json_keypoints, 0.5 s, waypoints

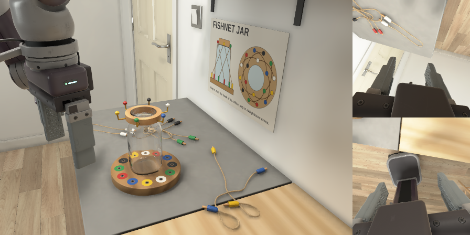R 348 -142 269, 1 0 -100, 0 -100 0, 94. L 513 239 165, 54 49 -68, -79 57 -22, 56. Base. Camera 210 -530 487, 62 67 -42, 73 -68 0
{"right": {"points": [347.3, -142.8, 389.3, 348.5, -85.4, 269.5, 348.5, -199.4, 269.2]}, "left": {"points": [447.4, 180.0, 246.2, 482.6, 261.1, 156.6, 542.7, 217.6, 173.1]}, "base": [0.0, 0.0, 0.000]}

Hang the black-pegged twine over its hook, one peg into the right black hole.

{"right": {"points": [350.7, -171.7, 396.6, 350.8, -114.7, 276.6, 350.9, -228.7, 276.6]}, "left": {"points": [452.9, 123.2, 187.6, 524.2, 195.9, 113.7, 554.6, 126.3, 113.6]}}
